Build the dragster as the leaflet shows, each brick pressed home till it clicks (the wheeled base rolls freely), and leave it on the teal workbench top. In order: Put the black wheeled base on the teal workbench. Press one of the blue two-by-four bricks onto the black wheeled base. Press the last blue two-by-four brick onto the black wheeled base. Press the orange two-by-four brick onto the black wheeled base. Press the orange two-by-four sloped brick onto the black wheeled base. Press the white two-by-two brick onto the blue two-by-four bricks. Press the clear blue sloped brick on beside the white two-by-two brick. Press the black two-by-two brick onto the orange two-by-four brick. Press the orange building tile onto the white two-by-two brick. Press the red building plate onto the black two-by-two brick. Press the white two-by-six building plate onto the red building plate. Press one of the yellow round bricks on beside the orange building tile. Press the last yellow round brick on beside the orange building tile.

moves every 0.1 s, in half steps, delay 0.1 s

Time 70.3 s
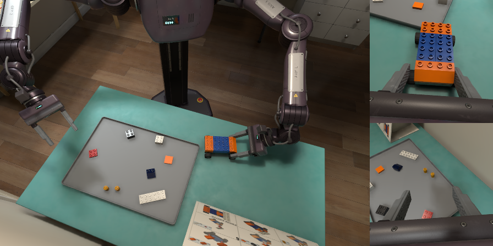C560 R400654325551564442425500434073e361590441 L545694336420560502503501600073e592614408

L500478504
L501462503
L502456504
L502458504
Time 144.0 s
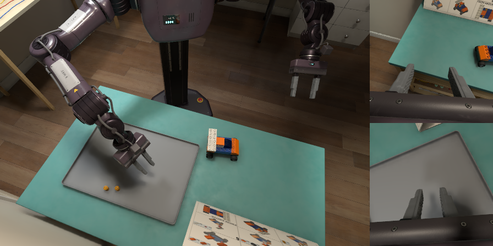C560 R462682305538587469437500422028e389616384 L608655369491564424401499511059e613609497

R407510459511524512500
R413516461511522512500
R424524467510518511500
R449530479507512507500
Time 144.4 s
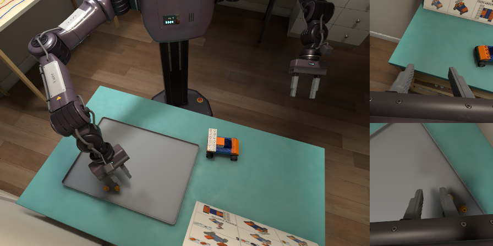C560 R443685296525593471425500434028e392614381 L607655369491564424401499511059e613609497

R475530491503508502500
R491518499
R496504502499500502500
hold
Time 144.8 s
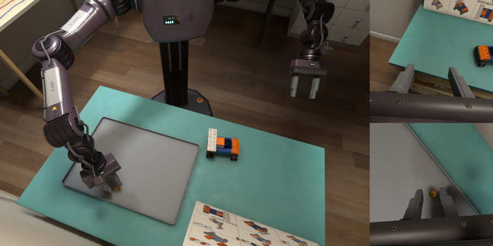C560 R437690294522594473422500438028e394616380 L607655369491564424401499511059e613609497

hold
R500516500
R500534500
R499540502
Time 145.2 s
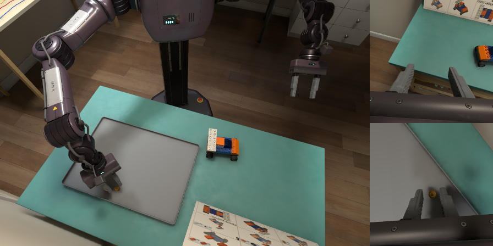C560 R437693294521594473422499438028e395617380 L608655369491564424401499511059e613609497

R498534499
R497520501
R499504502500500500500
hold
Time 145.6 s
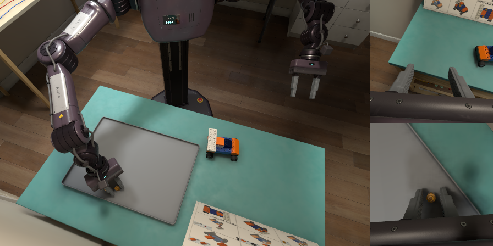C560 R437699293521594473422500438028e396619380 L607655369491564424401499511059e613609497

R501498503500500500479
hold
hold
hold
hold
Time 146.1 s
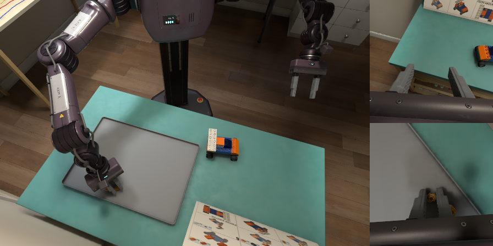C560 R437699293521594473422500438015e396619380 L608655369491564424401499511059e613609497

hold
hold
R498490503
R498478503
R498464503
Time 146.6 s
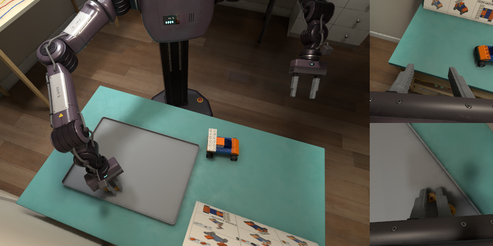C560 R437697293521594473422500438015e395618380 L608655369491564424401499511059e613609497

R502454504
R516446508500504500500
R535444516501510498500
R560456525500514500500
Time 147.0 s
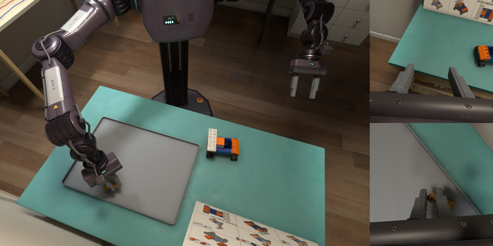C560 R441686295520594472419500441015e394614380 L607655369491564424401499511059e613609497

R583470530500518500500
R591480533502522501500
R593486534500522500500
R591488535500520500500
